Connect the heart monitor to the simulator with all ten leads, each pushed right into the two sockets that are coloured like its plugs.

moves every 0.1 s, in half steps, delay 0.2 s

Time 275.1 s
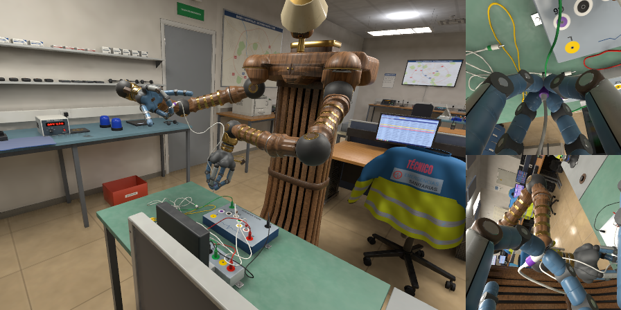C518 R441538497586519452508588548003t500489662i623500674m500512662r384500677e428551621 L488625507474596489591521465005t500515678i513500678m501490678r488500677e572553435

R529590475 L523574492500500496500
R529590475 L511564497499500497500
R529588475e518540480 L504544500
R532588474e518536480 L504522500
R532588474e519536478
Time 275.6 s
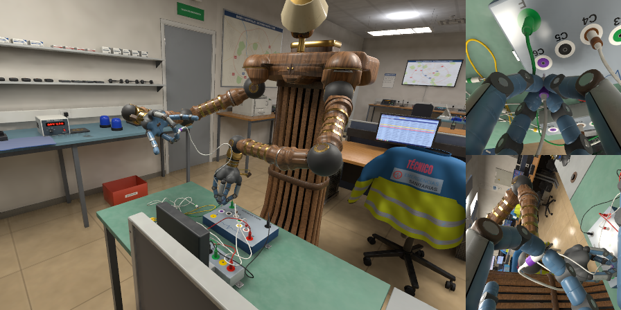C518 R448563490586518452508588548003t500489662i623500675m500512662r384500677e433564617 L494643505479597491593517467005t500515678i513500678m500490678r488500677e579561436

R529582477
R525570479
R516538488 L502500501
R506512497
hold
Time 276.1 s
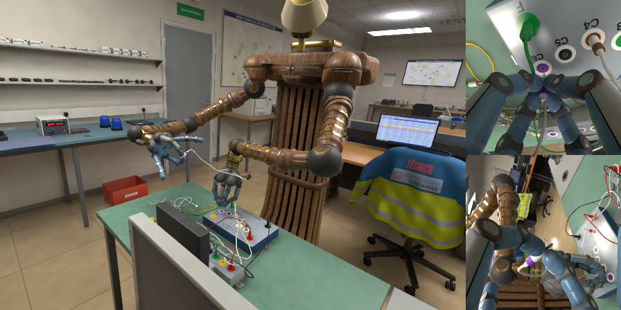C518 R454583484586519452508588548003t500489662i623500675m500512662r384500677e438573612 L494644505479597491593517467005t500515678i513500678m500490678r488500677e579562436

hold
hold
R504498500 L503498499
hold
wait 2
Rm499478481 L504504502502500496500
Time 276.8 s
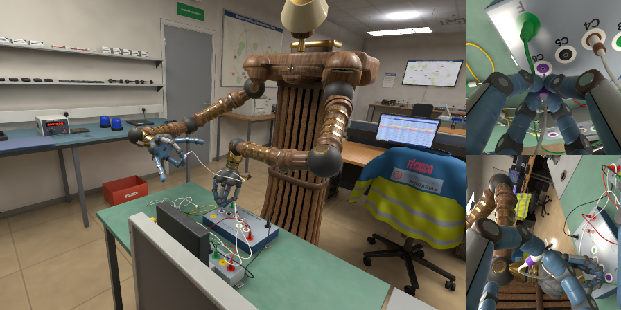C518 R454583484586519452507587548003t500489662i623500675m500512662r384500677e438573613 L494644505479597491593517467005t500515678i513500678m501490678r488500677e579562436

L503510504505500496500
L501512503
L502510501
L504508500
L504508500
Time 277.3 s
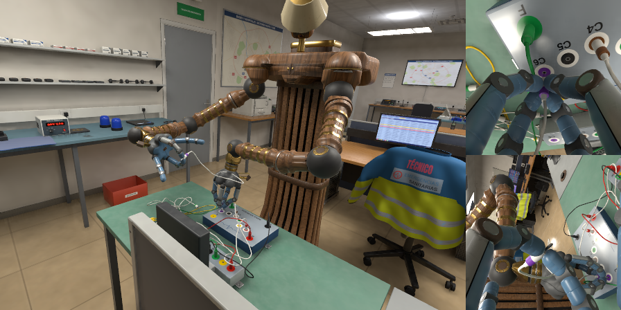C518 R454583484586519452507587548003t500489662i623500675m500512662r384500677e438573613 L494646505481598493593516467005t500515678i513500678m501490678r488500677e579563436

L502510501e495498502
L502512501
L502516501
L500518500500500500500
L502520501
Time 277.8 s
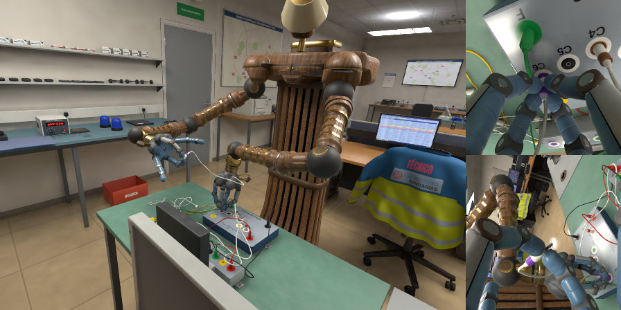C518 R454583484586519452507587548003t500489662i623500675m500512662r384500677e438573613 L494648505481598493593516467005t500515678i513497677m500490678r488500677e579563437

L502522501
L503516499
hold
hold
L502514501t500480486i471503479m500529478r529500479
L502512501t500491493i486503490m500514489r514500490
